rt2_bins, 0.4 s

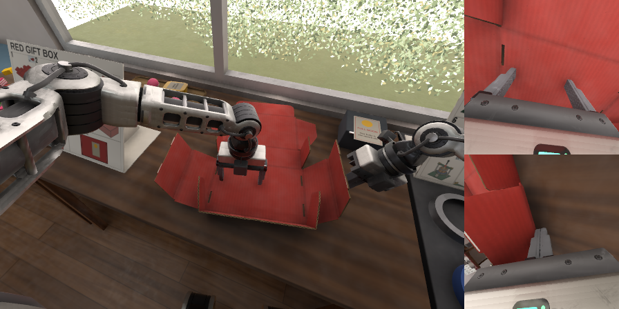R 421 -208 64, 1 50 -87, -1 -87 -50, 0. L 444 35 15, 1 0 -100, 2 -100 0, 99. Base. Head 8 50. Camera 115 11 501, 64 9 -76, 15 -99 0

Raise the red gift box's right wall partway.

0 128 135 130 139 127 127 243 128 128 128 128 128 128 26 128 128 128 128 128
